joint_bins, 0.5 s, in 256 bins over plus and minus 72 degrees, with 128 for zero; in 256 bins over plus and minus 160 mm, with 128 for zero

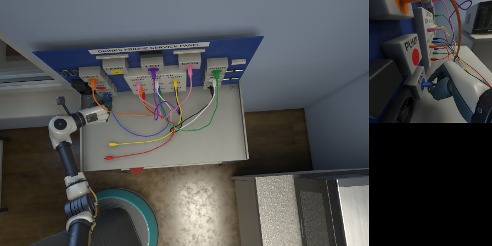R joints 26 0 59 -62 -79 141, 554 -396 89, 55 -44 -71, -49 -86 16, 0, tips 9 40 122, 16 60 126, 7 45 63, -10 43 56, -22 42 51. Torso joints 440. Base. Camera 141 -557 1270, 16 -7 -98, -41 -91 0

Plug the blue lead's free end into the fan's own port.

127 128 131 128 130 125 0 128 128 128 128 128 128 128 128 128 128 128 128 128 128 128 128 128 128 128
